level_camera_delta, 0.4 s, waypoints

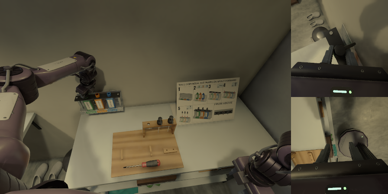R 342 579 102, 5 100 1, 11 0 -99, 50. L -373 586 567, -43 88 19, 39 -1 92, 31. Base. Head 16 47. Camera 810, 0 73 68, 100 0 0

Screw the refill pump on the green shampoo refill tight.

R501501501499500500500 L500500500500509501496 B500500500
